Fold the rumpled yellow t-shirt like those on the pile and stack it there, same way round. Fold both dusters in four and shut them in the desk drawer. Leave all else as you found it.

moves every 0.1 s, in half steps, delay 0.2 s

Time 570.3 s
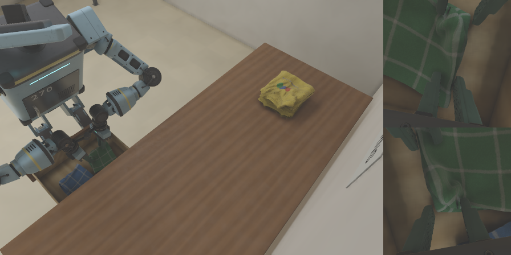C553 R382812432526595515571492430036e314752370 L398810449491597480426507567018e460744511

hold
R499480496500500500503 L502480499500500500503
R498460489500500500506 L505458495500500500508
R498442475498500501500 L509444488
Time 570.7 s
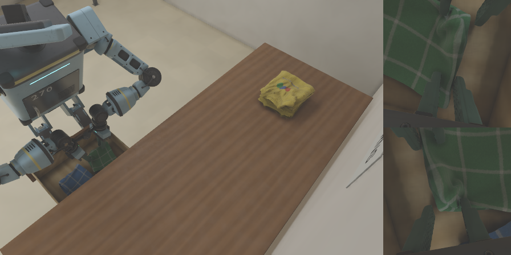C553 R382812433526595515571492430036e314751369 L398809449491598480426507567018e460743511

R496434458497500505504 L513438479500500500507
R494436439494500509500e504450458 L518442467498500501500
R493444428491500512504 L518454459497500503506
R490450423489500512500 L517460455
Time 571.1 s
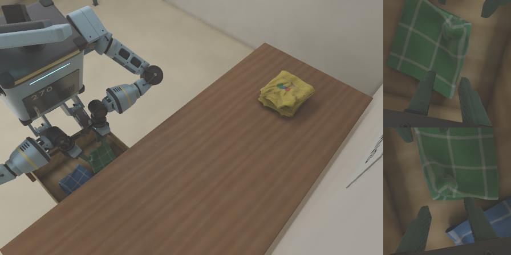C553 R381797424523597512571492430046e314743362 L401795444490597479426507567033e464738508

R486454422488498514512 L513460456498500501516e510474467
R475456424484500517500 L502460459
R464458427478500521512 L493462459500500502519
R455462431476500523500 L485464461
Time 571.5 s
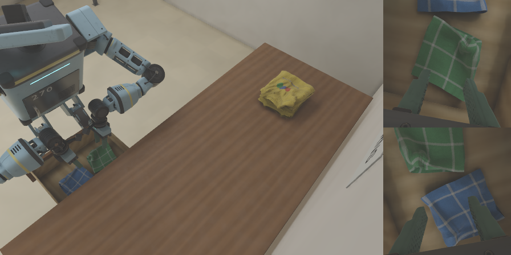C553 R378788409514599505572493431062e312733355 L404788436489597477426507567055e466733501

R452466435476500523507 L482464465500500500511
R459472447479500520500 L484470471
R472480462485500513500 L488480481
R486488482492500506500 L494490490
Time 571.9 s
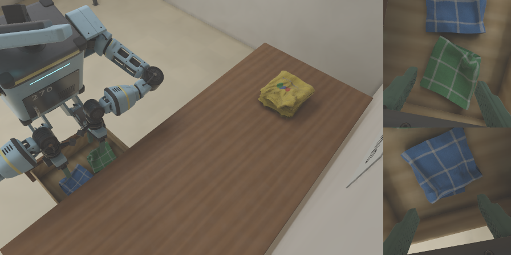C553 R369780394498599487573493432080e311725351 L401780428488597478426507567080e464731491

R495496495
hold
L500500500
hold
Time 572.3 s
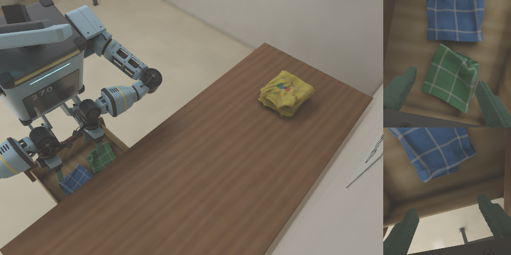C553 R366777390494598482574493433080e310724351 L400778426488597478426507567080e463730490

hold
R509506513505500497492 L505510503500500500492
R521514526511500490476 L511520507502500500476
R533522541514500483500e504514507 L518530511
R541526553520500478475 L524536512502500500480
R544528558522500477500 L523538514
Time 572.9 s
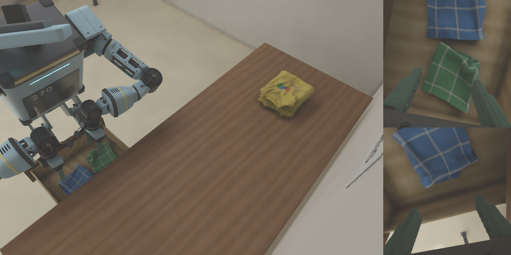C553 R369780394499599487573492432058e311726352 L401781427488597478426506567056e464731493

R544528558522500477482 L523540516502500500482
R544528558522500477500 L523542514502502500500
R544530558520500476487 L524542512502502500487
R544538558520500476500 L520546511502500500500
